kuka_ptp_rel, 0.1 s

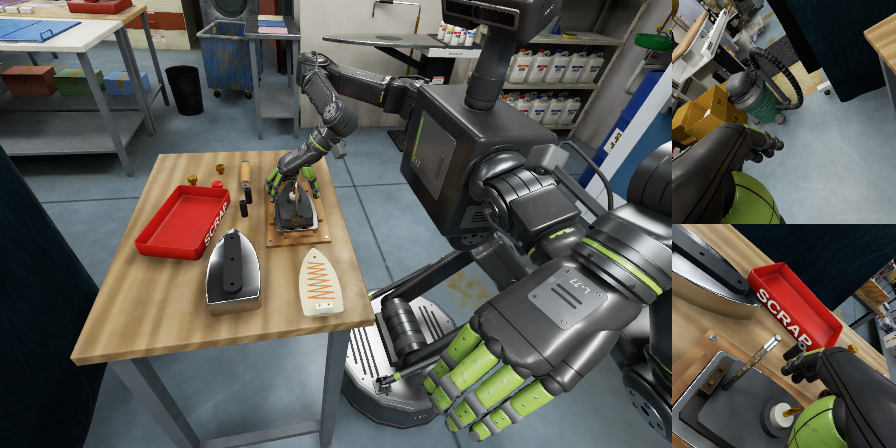R joints 96 36 -94 134 -124 93 -80, 396 -83 913, 2 0 -100, 100 -3 2, 96, tips 15 -9 124, 24 102 125, 6 102 126, -10 40 66, -21 39 60. L joints -25 77 84 120 87 -115 27, 270 480 1099, 1 0 -100, -97 -26 -1, 96, tips 15 12 123, 21 -106 124, 4 -106 125, -13 -107 122, -28 -104 102. Torso joints 337. Base. Camera 462 596 1406, -20 -73 -65, -98 20 6

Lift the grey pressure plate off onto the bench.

R: PTP_REL {A1 -0.52, A2 0.02, A3 -0.66, A4 0.26, A5 -1.29, A6 -0.18, A7 0.19}
R: GRIP(95.7)
